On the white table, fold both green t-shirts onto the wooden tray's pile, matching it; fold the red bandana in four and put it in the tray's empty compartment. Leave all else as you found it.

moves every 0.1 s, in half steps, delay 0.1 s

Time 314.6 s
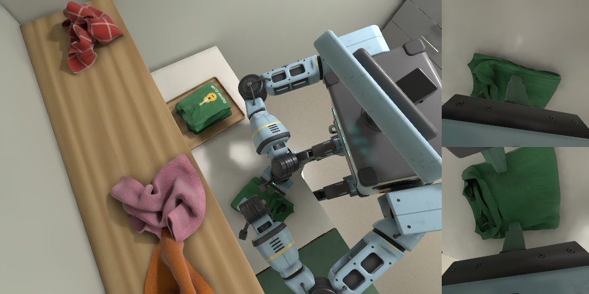C570 R555752292493597475423511563000e535699379 L537752268513599499423511563000e576697208

R500518500 L500520500
R500514500 L500514500
hold
hold
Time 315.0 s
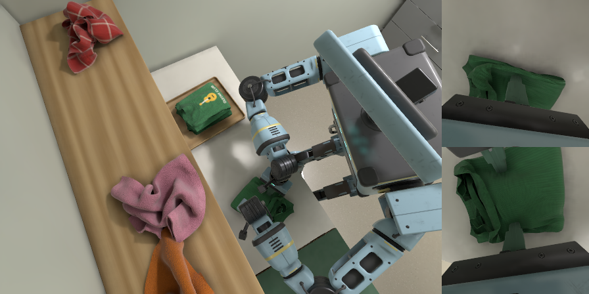C570 R555756292493597475423511563000e536702380 L537756268513599499423511563000e577698208

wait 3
R500502500 L500502500
R500504500 L500504500
hold
hold
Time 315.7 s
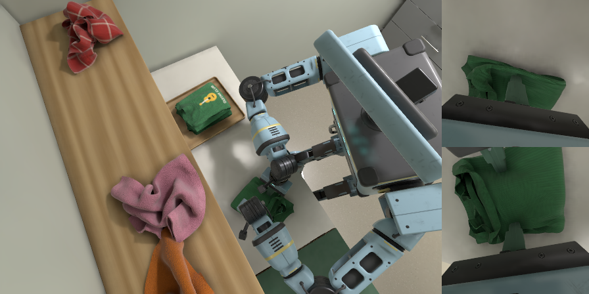C570 R555756292493597475423511563000e536702380 L537756268513599499423511563000e577699208

R500502500 L500502500
R498504499
R498504499 L500504500
R501504498
hold
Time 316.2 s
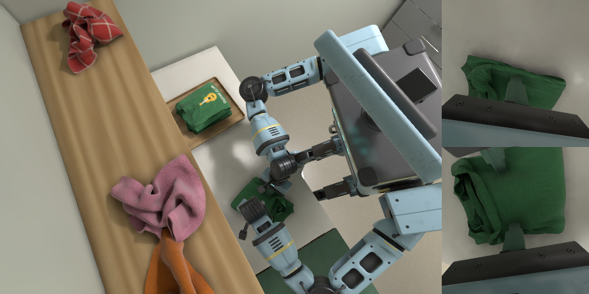C570 R555757292493597475423511563000e536702380 L537756268513599499423511563000e577699208

hold
hold
hold
R504502497500500500540 L504502495500500500540
R511500492500500500540 L511500490500500500540
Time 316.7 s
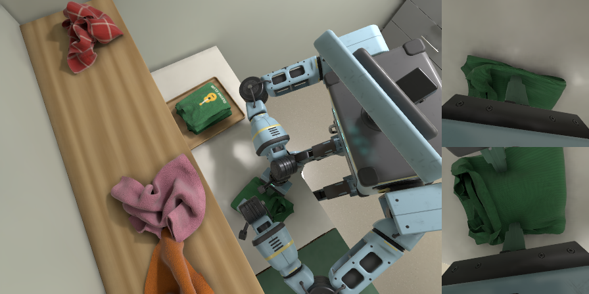C570 R555757292493597475423510563000e537702380 L537756268513599499423511563000e577699208

R515500487500500500540 L518500486500500500540
R518502486500500500540 L518500486500500500540
R518502486500500500540 L518500486500500500540
R518502486501500498540 L518500486500500500540
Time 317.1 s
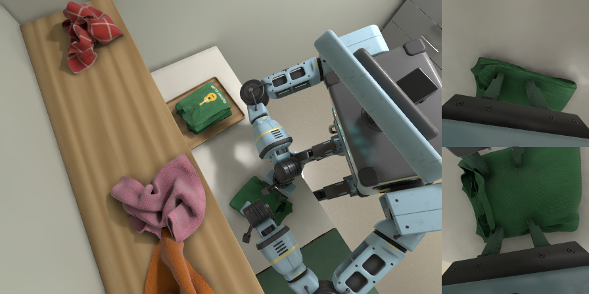C570 R559756289492596474423511562058e537703377 L540756265512599499423510563055e579698205

R518502486501500498536 L518502484500500500539
R518502486 L518500484
R518504486 L518500484
R518502486 L518500484
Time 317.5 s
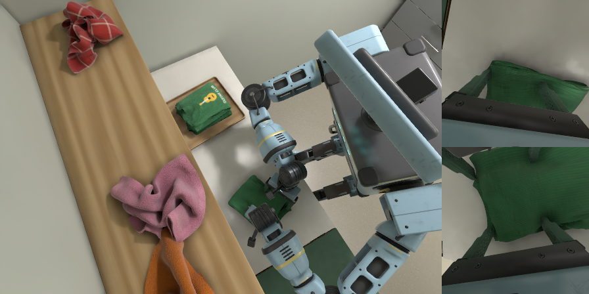C570 R562756286492596475423510563101e538703372 L544755262512599499423510563101e583698202

R517502488 L515502487
L510502494
R504502497
hold
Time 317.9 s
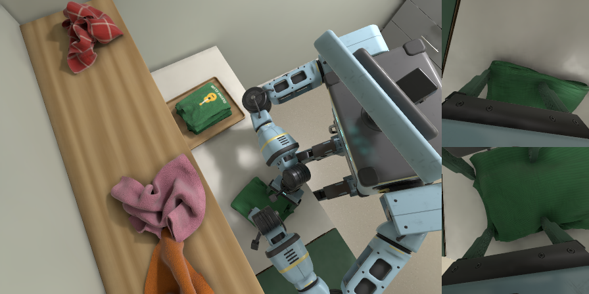C570 R564756284492597475423510563101e539704369 L546755261512599499423510563101e586697200

hold
R503492499500500500500 L501490498
R503480499502500501500 L501480498502500501500
R504468497503502504500 L502470496503500504500
R508462497506502507500 L505464494506500507500
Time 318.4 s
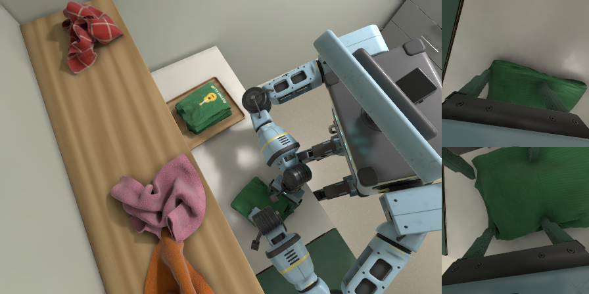C570 R565754284492597476423509563101e539703368 L547753260512599500423509563101e586696199

R515464492508500511500 L513464491508500511500
R521472488510500511500 L521472488509500513500
R519482487510500511500 L519482487508500511500
R516492490507500508500 L514490489506500507500
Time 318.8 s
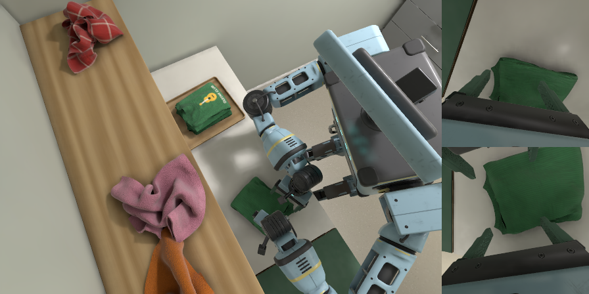C570 R568746283485597481423500563101e539698361 L549746259504600505422500563101e592693194

L509496495503500504500
R503500499 L503500499502500501500
hold
hold
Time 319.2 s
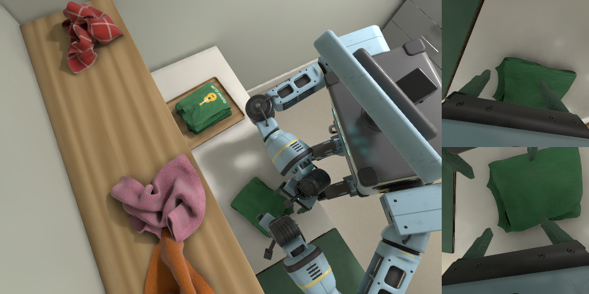C570 R570745281481597484423495563101e541696356 L551745257501600508423496563101e597691191

R501504498501498503460 L504506502502500501460
R504510495502498505500 L506510505503500504500
R504516495501500507500 L508516506505500504500
R503520495500500509500 L508520506506498507500
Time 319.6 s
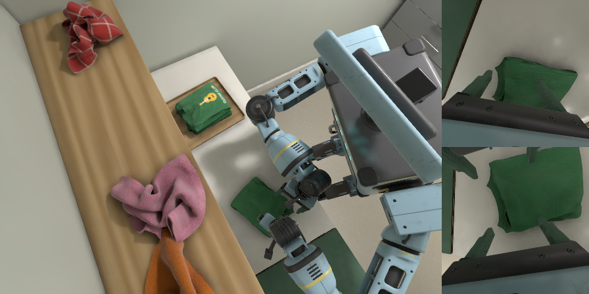C570 R570746281480597485422494563087e541696355 L552746258500600509423494563087e598692191

R502522496 L505526504
R501524498501500503500 L502528501501500503500
R499526502 L499526502
R500526500 L500526500
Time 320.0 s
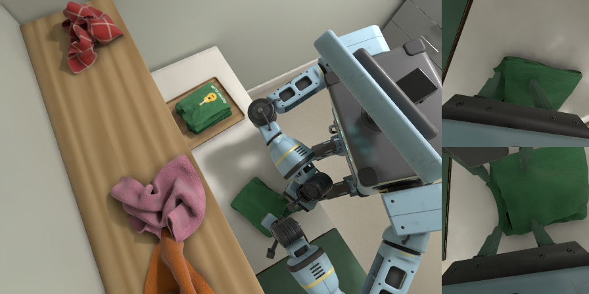C570 R570751280476596485423490563061e542698353 L553751259497599512422490562061e600694190

R500520500 L500520500
R500514500 L500514500
R500508500
hold
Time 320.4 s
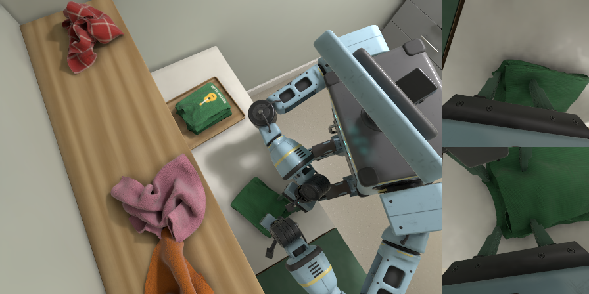C570 R570755280475596485423490563061e543700354 L553756259497599512423490562061e601695191

hold
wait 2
R500502500 L498502499
R500504500 L500506500
R498508499 L500508500
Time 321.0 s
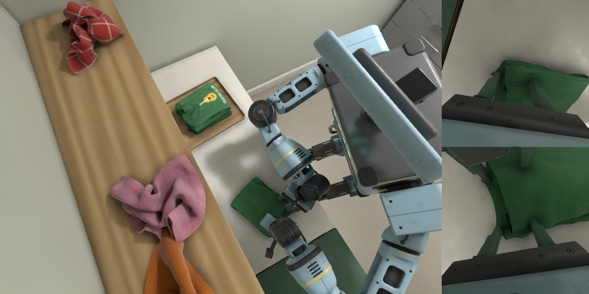C570 R570756280475596485423490563061e543700354 L553756259496599512423490562061e601695191

R498508499 L500508500
R498508499 L499508502
R498508499 L499508502
R498510499 L500508500
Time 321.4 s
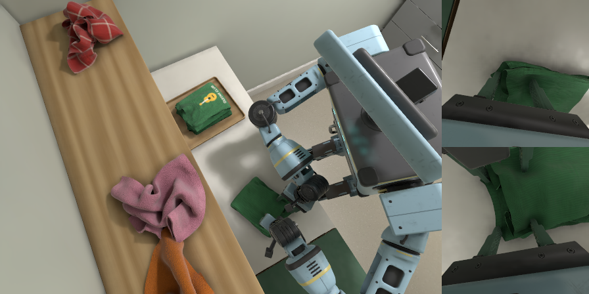C570 R570757280475596485423490563061e544701354 L553757259496599512423490563061e601696191

R498508499
R498508499501500498500 L500508500
L500508500501500498500
hold
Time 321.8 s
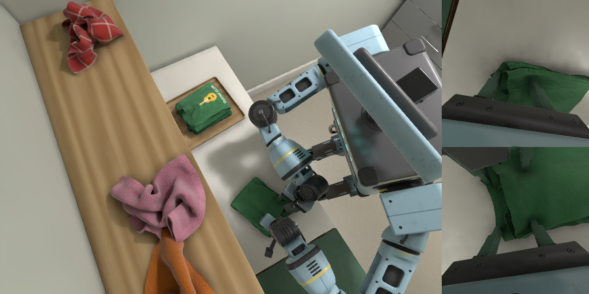C570 R570758280476596485423490563061e544701354 L553758259496599511423490563061e601696191

R498508499500500500500
hold
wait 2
R495508502500500500491 L499508502498500499491
R491508505499500497500 L496508505499500497500
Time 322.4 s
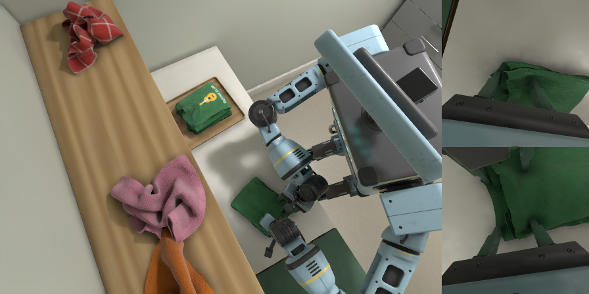C570 R570758280476596485423491563061e543701354 L553758259497599512423490563061e601696191

R490508506497500496491 L492508507497500496491
R490508506497500496500 L490506506497500496491
R490508506497500496491 L490508506496500494491
R488508507498500495500 L492508507496500494491
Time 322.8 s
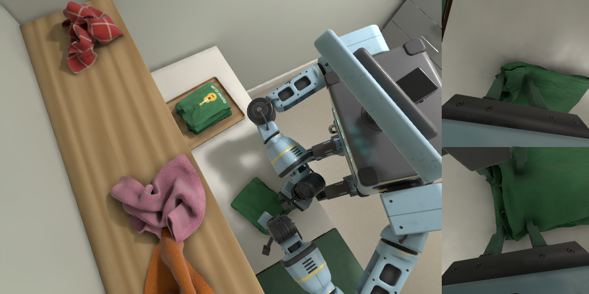C570 R568758281477596483423493563039e542701357 L551758260498599510422492563039e598697193

R490508506496500494491 L492508507496500494491
R489508510498500495500 L493510506496500494491
R489510508498500495491 L493510506496500494491
R488510507498500495500 L492510507495500496491
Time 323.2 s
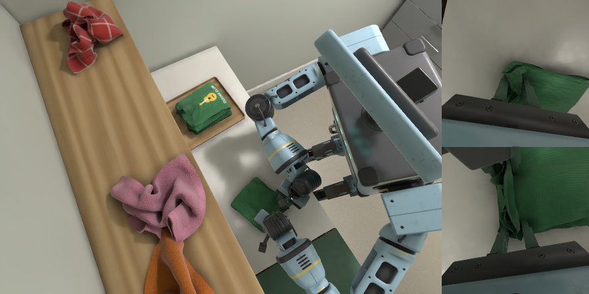C570 R566757283480596481422496563022e541701360 L549757262502600508422496563022e594698195

R490510506497500496491 L493510506
R493510506499500497500 L496510503499500497492
R496510503499500497494 L498508499
R497510501501500498500 L498508499499500497494
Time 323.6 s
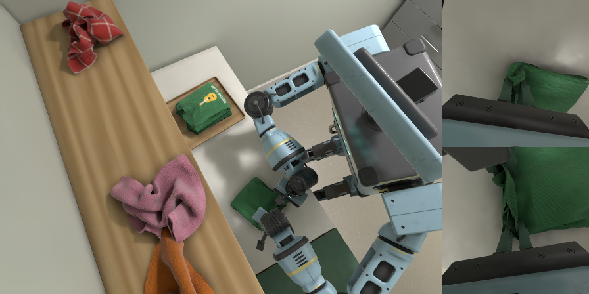C570 R565757283482596479422499563010e540702363 L548757263503600507422498563014e591699197

R499510502501500498496
L500510500
hold
L500510500500500500496
R499510502503500499497
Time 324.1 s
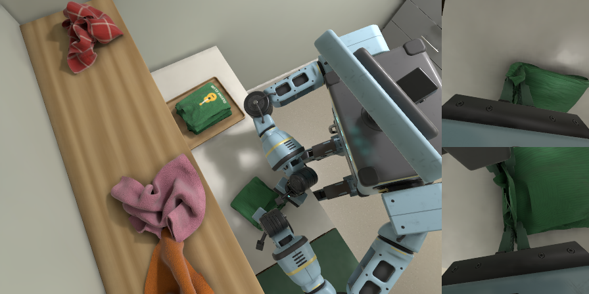C570 R565757283482596479422500563008e540702364 L548757263504600506422499563010e591699197

hold
R497510501502500501497
hold
R499510502501500498500
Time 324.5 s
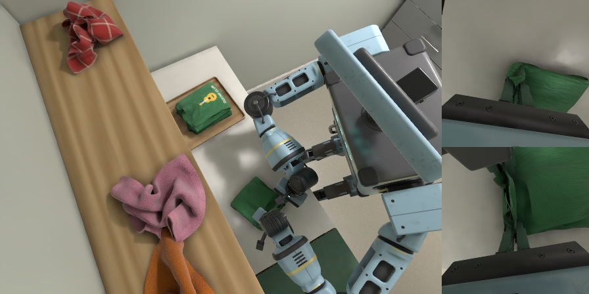C570 R565757283482596479422499563008e540702363 L548757263504600506422499563010e591699197

R498504504 L500504500
R500492504502500501500 L500492500499500502500
R499478506503500504500 L498478499499500506492
R497462507502502505497 L497462501499500506500
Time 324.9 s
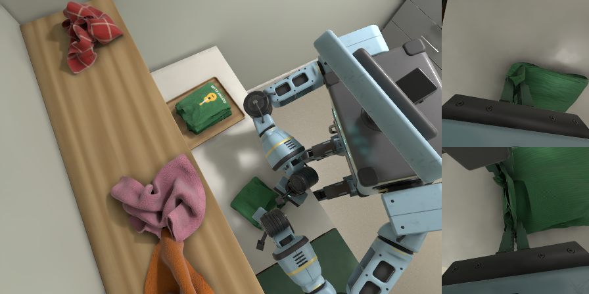C570 R565756284481596480422498563007e540701364 L548755263503600506422498563009e591699197

R494454508500500504500 L496454505499500506497
R492452512499500506500 L489452508499500506500
R489454515499500506500 L488456512499500506497
R484458515499500506500 L484458515497498505500
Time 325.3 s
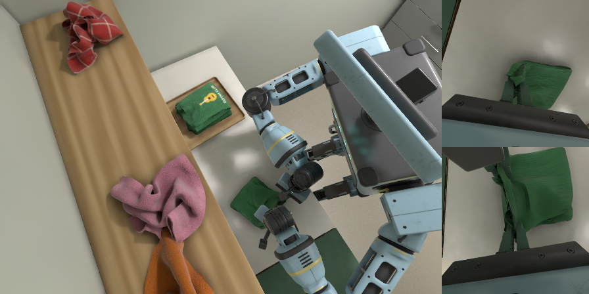C570 R564746286477595479423495563007e538697364 L547746264498600505423495563009e590696196

R485464513 L484464515497500505500
R488474512499500502500 L485474513
R492486507499500502500 L492484507
R496494503
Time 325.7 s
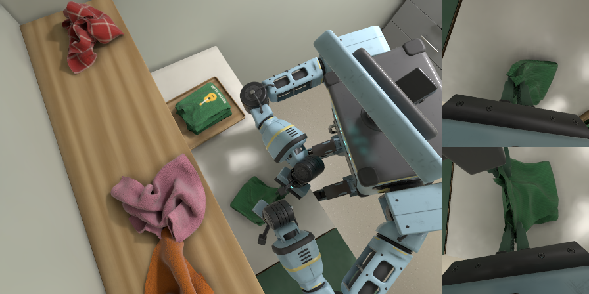C570 R561739289475594479423494563007e535692366 L544739267495600504423494563009e585694199

hold
hold
hold
hold
R496486503499498502500 L494486504499498502500
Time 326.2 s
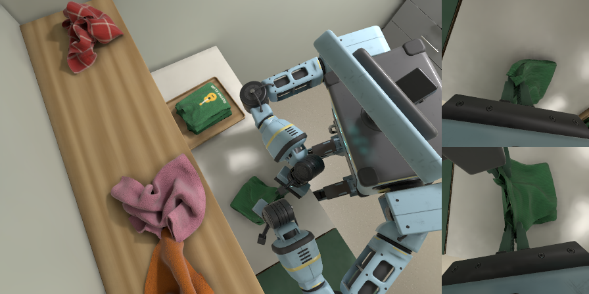C570 R561739289475594479423494563007e535692367 L544739267495600504423494563009e585694199

R492472507 L487472509
R487458514497500501500 L482458514
R483450517497500501500 L482452516498500499500e468474516
R482446520496498503500 L481446517497500501500
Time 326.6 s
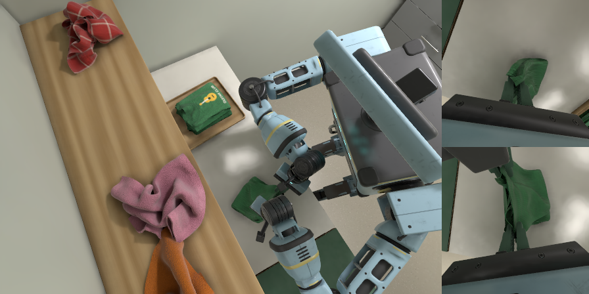C570 R558732291474594477423494563007e534689369 L541732269495600504422494562009e582692201

R481448522 L480446519
R481450522499498502500 L482448520498498499500e466466520
R481450522497496501500 L484450521498496499500e467452518
R480450524498494499500 L484450524498494499500e470446517
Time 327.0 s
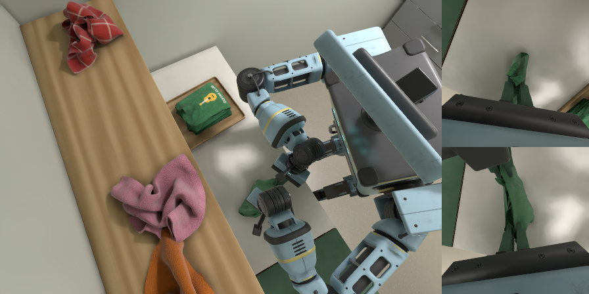C570 R554721295473593475422494562007e532683374 L537721273495600502421495562009e574685205

R477452525499494497500 L485452522499494497500e474444517
R477452525499492497500 L485452522502494496500e475444519
R477452525499492497500e493472539 L486452520502492496500e481446517
R477454529502490496500 L487454523500490496500e482454520
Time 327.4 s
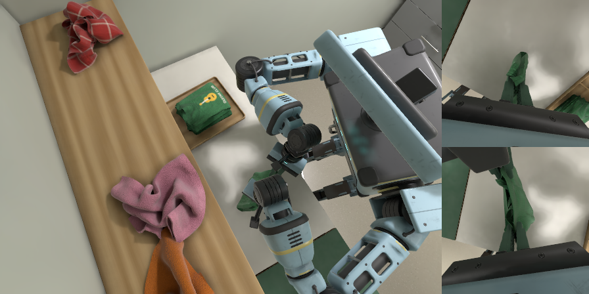C570 R550710301476593472418496558007e530678382 L534710278497600501418497558009e568673209

R477456531502488496500 L486456524500488496500e483454523
R477464535501486494500 L486464529503486495500e481460526
R478470543503484495500 L486470533505484494500e479472530
R480476548505484494500 L487476538505484494500e478484534
